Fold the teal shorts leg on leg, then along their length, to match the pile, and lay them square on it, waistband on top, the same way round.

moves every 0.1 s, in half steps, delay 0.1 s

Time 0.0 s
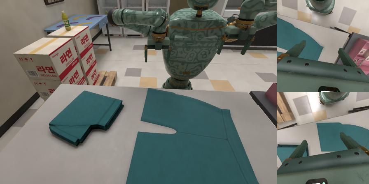C540 R525592426500600501600500492110e466541468 L618577417500600501600500492110e689526432

hold
B495500500
B482500500
R501498506 L501498506 B467500500
B456500500
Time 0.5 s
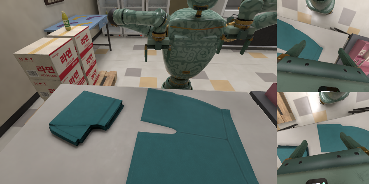C540 R525592430500600502600500492110e467541471 L618577421500600501600500492110e689526435

B450500500
B452500500
B460500500
B473500500
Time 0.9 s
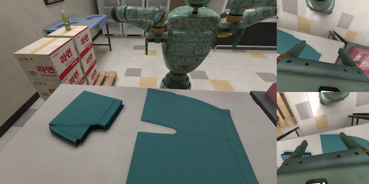C540 R527592452500600501600500492110e468541491 L620577442500600500600500492110e691526455

hold
hold
hold
hold
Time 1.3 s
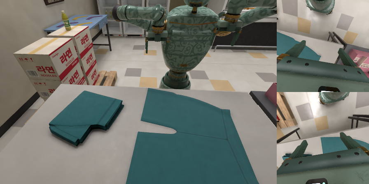C540 R527592455500600501600500492110e469541498 L620577446500600501600500492110e691526462

hold
hold
hold
R501506496497500500460 L499508489497500500460
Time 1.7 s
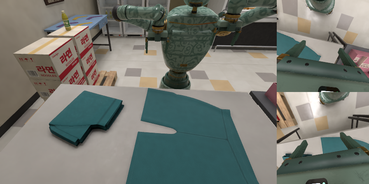C540 R527592456500600501600500492110e469541498 L620577446500600501600500492110e691526462

R500512493494502501460 L497516480494500501460
R499518489494504501460 L497524470494502501464
R498520486494502501483 L497528465494502501500
R499522484494502501500 L496532462494502501500
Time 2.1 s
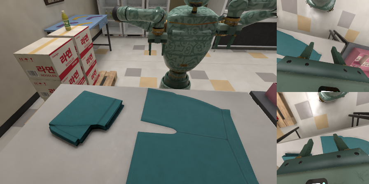C540 R527595454499600498600500491060e469542497 L620581441500600497600500491060e691529459

R499526482492504501500 L496534459492502501500
R497528480492504501500 L494538455490502503500
R497528480492504501500 L494540452490502503500
R499530479489504501500 L494542448490502500500
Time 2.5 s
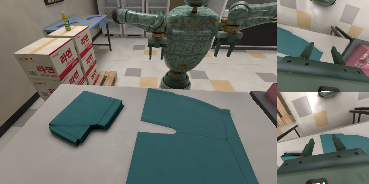C540 R527601450498600493599501488060e468545496 L619589432499600492599501489060e690535455

R499532479489506501500 L494542448489502501500
R497532478489506501500 L494544445489502501500
R497534478490504503500 L494546442489502501500
R498534476489504501500 L494548442489502501500
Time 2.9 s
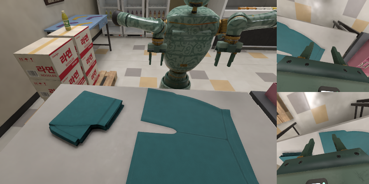C540 R526608445496599485599501484060e468547494 L617599420498599485599500487060e688542450

R498534476489504501500 L494548442488504503500
R498534476489506501500 L494548442488504503500
R498534476489506501500 L495546441487502500500
R498534476489504501500 L492546441487502500500
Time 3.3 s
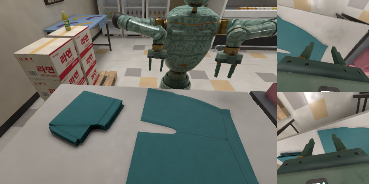C540 R526616439494597478598501481060e469551491 L616610407496597478599501485060e686552446

R497534478489504501500 L491546443488502503500
R499532479489506501500 L494544445488502503500
R499532479489506501500 L497542445489502501500
R499530479490504500500 L496540446489502501500
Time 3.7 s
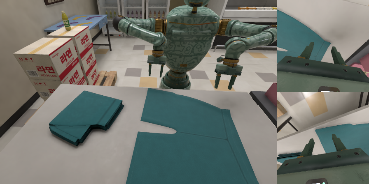C540 R525624434492595470597501477060e469554488 L614620395495595470599500484060e683560443

R497528480492504501500 L493540450489504501500
R497526480492504501500 L494536455490502503500
R499524482492504501500 L494534458490502503500
R499524484492502501500 L495530461492502501500
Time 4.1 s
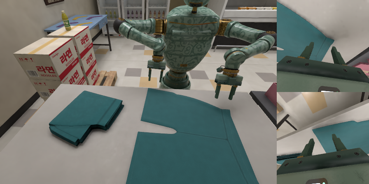C540 R525630430490593465596500474060e470557485 L613629384493593464598501482060e679568441

R498522486492502501500e504504491 L495528464492502501500
R497518488493502502500e504504491 L496522469
R499512492494502501500e506506492 L498518473494500501500
R501506496 L499510484
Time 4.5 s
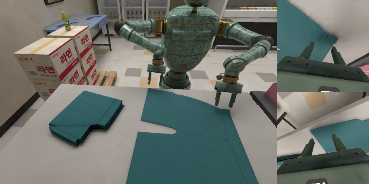C540 R524635427488591460596500472060e472559483 L612635377492591460598500481060e676573440

hold
hold
hold
hold
hold
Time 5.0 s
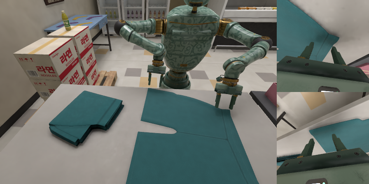C540 R524635426488591459596500472060e472559482 L612636376492591459598500481060e675575440

L499496502
hold
R500498503
L500498503
hold
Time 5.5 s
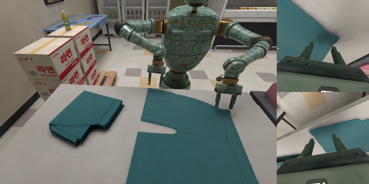C540 R524635426489591459596500472060e472559482 L611635376492591459598500481060e675574440

hold
R500506497 L500506500
R501514496 L500514497
R502520494 L498520496499502502500
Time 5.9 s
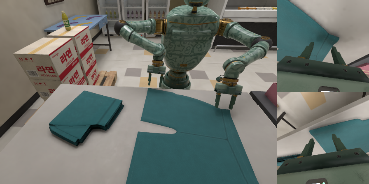C540 R524636426488591459596500472060e472560482 L611636376492591459598500481060e675575440

R500522493 L498522496
R499520494 L501522496
R501516496499502502500 L500518497
R501510498
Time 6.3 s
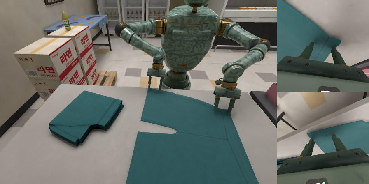C540 R524641424488591459596500472060e473562480 L611641375491591458598500480060e674578440

R500502500500500500500
hold
hold
L502500501
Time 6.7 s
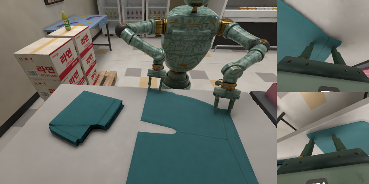C540 R524642424488591459596500471060e473563479 L611642375491590458598501480060e673578440

R502502501 L502502501
R502504501 L500504500
R500504500 L500506500
R500504500 L500506500
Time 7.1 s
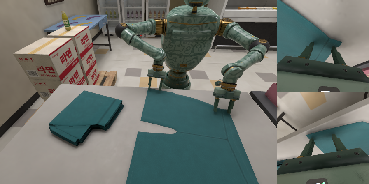C540 R525643424488591459596500471060e474563479 L611643374491590458598501480060e673579440

R500504503 L500506503
R500506503 L500506503
L500506500
R500504500 L500506500
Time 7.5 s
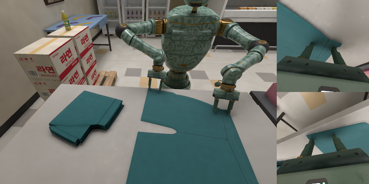C540 R525644424488591460596500471060e474563479 L611644375491590458598501480060e673580440

R500504500 L499506502
R500506500 L499506502
R500504500 L500506500
R500504500 L502506501500500500500
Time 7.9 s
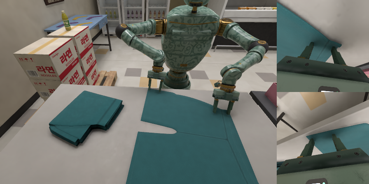C540 R524645424488591459596500471060e474564479 L611645374491590458598500480060e673580440

R500506500
hold
hold
R500504500 L499508502
hold
hold
L500506500
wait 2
R500504500500500500493 L500506500502500501494
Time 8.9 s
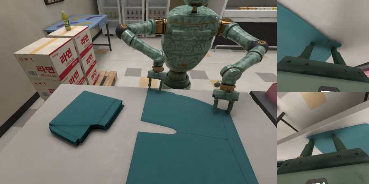C540 R524645424487590459596500471060e474564478 L611645375491590458598500480060e673580440

hold
hold
R500504500501500498500 L499508502
R500504500501500498494 L499506502500500500493
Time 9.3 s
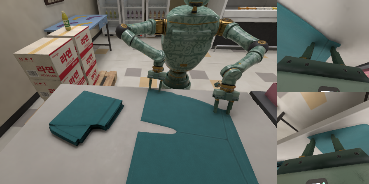C540 R524645424487590459596501471053e474564478 L611645374491590458598500480054e673580440

hold
hold
hold
R500506500500500500493 L500508500502500501494
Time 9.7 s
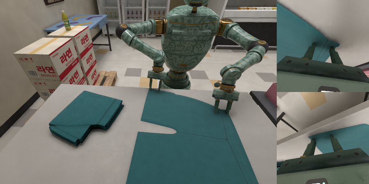C540 R524645424487590459596500471048e474564478 L611645375492590457598500480047e673580440

hold
R502504501
hold
R500506500501500498494 L499506502502500501494
hold
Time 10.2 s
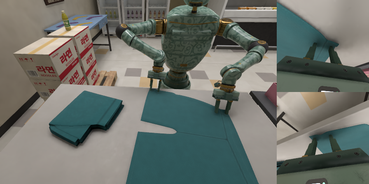C540 R525645424487590459596501471041e474564478 L611645374491590458598500480041e673580440

R499504502
L500508500
R500506500500500500494 L502508501501500498493
hold
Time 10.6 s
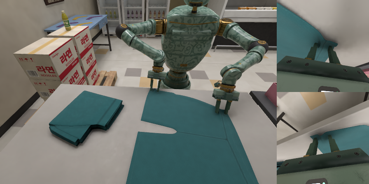C540 R525645424487590459596500471030e474564478 L611645374491590458598500480030e673580440

L500506500
R499504502
R499504502501500498493 L500508500502500501494
R499506502
L502506501500500500500
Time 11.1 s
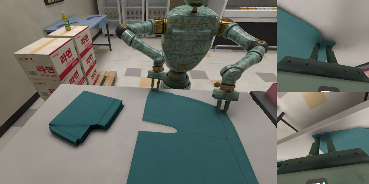C540 R525645424488590459596500471023e474564478 L611645374491590458598500480024e673580440

hold
R499506502502500501494 L502508501500500500492
hold
hold
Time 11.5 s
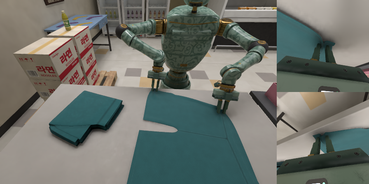C540 R525645424488590459596500471018e474564478 L611645375491590458598500480017e673580440

R499504502
R499506502501500498492 L503506500503500500494
L503508500
hold
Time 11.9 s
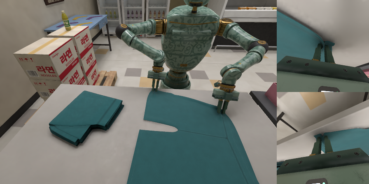C540 R525645424488590459596499471012e474564478 L611645375491590458598501479013e673580440

R499506502502500501500
R498506503502500501495 L503506500501500498495
hold
L506508499
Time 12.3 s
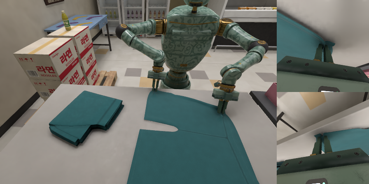C540 R525645424488590458596499472010e474564478 L610645375490590459598501479007e673580440

hold
R498506503502500501495
hold
hold
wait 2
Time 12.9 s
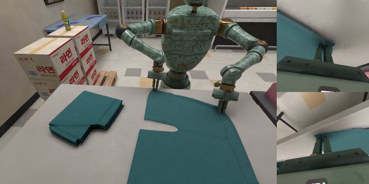C540 R525645424488590458596500472008e474564479 L610645375490590459598501479007e673580440

hold
hold
L506506499
R498508503
L506508499
R498506503
hold
hold
hold
hold
hold
hold
hold
hold
hold
hold
hold
hold
L506506499
hold
L506508499
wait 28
R499494502 L503498500500498497500
R500478500504500501500 L501488498
R503462500 L501476498500498497500
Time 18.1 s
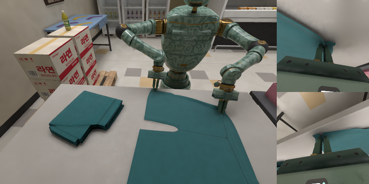C540 R525644424488590459596500472007e474564478 L610644375491590458598500480007e673580440

R504454501504502501500 L500468500502498497500
R503450502507502500500 L498466503505498496500
R503450502510500497500 L498468503508500496495
R503450502510500497500 L498470503510500497500
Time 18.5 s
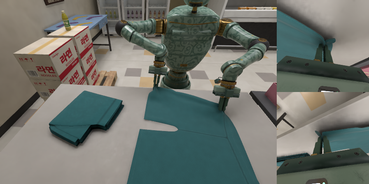C540 R526634423488592463596501471006e474559479 L610638375493592461598499481006e672577440

R503450502511500499500 L498472506510500497500
R503456502511500499500 L498474506510500497500
R503462502510500497500 L499476504508500499500
R502470504507500498500 L501482506508500499500
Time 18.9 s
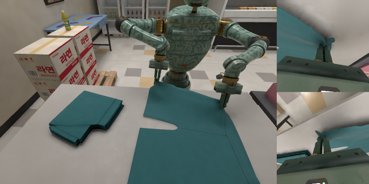C540 R527624424490595470596500471006e474554480 L609632376494594468598499480004e669573439

R500476503506500499500 L501486506507500498500
R502484501
hold
hold
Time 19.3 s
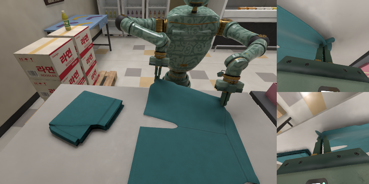C540 R527620424491596473596501471006e475551481 L609630376495596471598499480004e667572439

R499500502
hold
hold
R499500502 L502500501
hold
R499500502
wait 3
R503496510503500500500 L504498508
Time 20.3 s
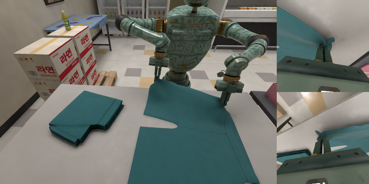C540 R527620424491596473596501471006e475552481 L609630376495596471598499480004e667572439

R504492518503502500500 L505496516503500500500
R506488525503502500500 L506492522503502500500
R508488529504502498500 L505492526504502498500
R509488532504502498500 L505492529506502499500
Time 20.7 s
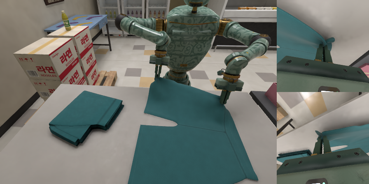C540 R528619427492596475596501470006e474551482 L610629380495596472598499480004e670571439

R508488536504504498500 L504492531506504499500
R509486537506504499500 L507492533506504499500
R511484538507502498500 L508490536507504498500
R512484540507502498500 L508490536507504498500
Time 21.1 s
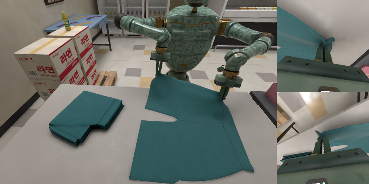C540 R530616435492597478595500468006e473550484 L611628386495597476597499477004e674570440

R510484543507504498500 L506490538507504498500
R512484544507504498500 L507490540507502498500
R512482544507504498500 L508490539507504498500
R513482543506504499500 L508490539507504500500
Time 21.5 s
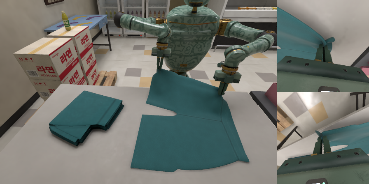C540 R532613443494598483594500466006e472548486 L613626394496598481597499475004e678567441

R511484541506504499500 L508490539507504500500
R511484541507504498500 L506490538507504498500
R510484540507504498500 L506490535507504498500
R509486537505502496500 L506490535507502498500
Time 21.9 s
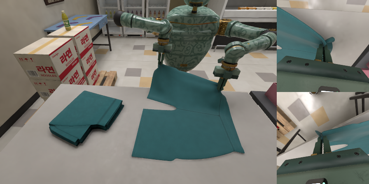C540 R535609452495599487593500463006e472547488 L614624402496599486596500472004e681565442

R510486536504502498500 L507492533506502499500
R510488533506502499500 L505492529504504498500
R508488529506502499500 L505492526504504498500
R506490525504502498500 L503494522506502499500
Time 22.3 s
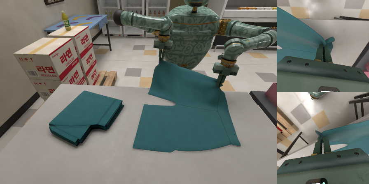C540 R537607459496599490592500461006e471546489 L616622409497599489595500470004e684563443

R504492521504502498500 L504494518
R503494512 L503496512
hold
hold
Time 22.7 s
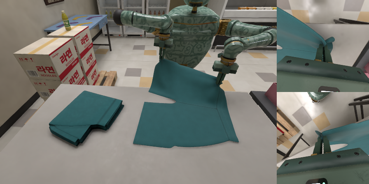C540 R538605462497600492592500460006e471546490 L616622412497600491595500469004e685562444

hold
R500500503 L500498500500502500500
hold
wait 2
R504490501 L502496501
